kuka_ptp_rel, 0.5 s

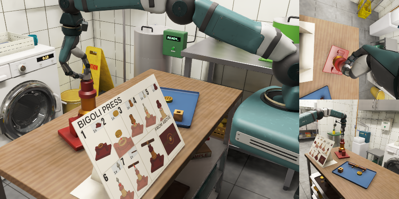R joints -21 61 36 78 -36, 673 226 261, -27 -49 -83, 47 68 -56, 18, tips 19 31 123, 21 63 125, 4 67 125. Torso joints 725. Base. Camera -86 809 617, 56 -70 -44, -78 -63 3

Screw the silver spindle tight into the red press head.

PTP_REL {A1 3.38, A2 -3.42, A3 6.64, A4 -2.90, A5 55.96}
GRIP(3.1)
SET_middle({middle_x 0.6, middle_y -1.2, middle_z -1.1})
